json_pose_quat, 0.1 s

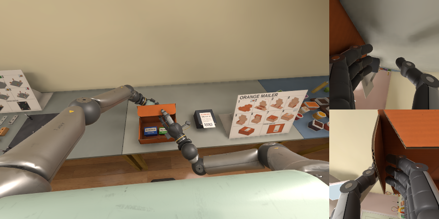R 491 -29 215, 87 47 16, 19 0 -98, 7, tips 0 -15 147, 23 12 148, 0 10 148, -23 8 145. L 619 -25 47, -11 -74 -66, 99 -2 -14, 42, tips 0 31 145, 23 -29 146, 0 -29 146, -23 -29 147. Base. Head -5 54. Camera 128 -6 762, 58 -5 -81, -8 -100 0
{"right": {"position": [0.491, -0.029, 0.215], "rotation": [0.637, -0.570, 0.305, -0.419], "gripper": 0.007, "thumb": [0.000, -0.015, 0.147], "index": [0.023, 0.012, 0.148], "middle": [0.000, 0.010, 0.148], "ring": [-0.023, 0.008, 0.145]}, "left": {"position": [0.619, -0.025, 0.047], "rotation": [0.240, 0.630, 0.657, -0.337], "gripper": 0.042, "thumb": [0.000, 0.031, 0.145], "index": [0.023, -0.029, 0.146], "middle": [0.000, -0.029, 0.146], "ring": [-0.023, -0.029, 0.147]}, "base": [0.000, 0.000, 0.000], "head": [-0.080, 0.948]}

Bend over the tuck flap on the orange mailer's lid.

{"right": {"position": [0.469, -0.046, 0.230], "rotation": [0.620, -0.622, 0.346, -0.330], "gripper": 0.025, "thumb": [0.000, -0.024, 0.144], "index": [0.023, 0.020, 0.147], "middle": [0.000, 0.020, 0.147], "ring": [-0.023, 0.021, 0.146]}, "left": {"position": [0.620, -0.025, 0.047], "rotation": [0.240, 0.630, 0.658, -0.336], "index": [0.023, -0.030, 0.147]}}
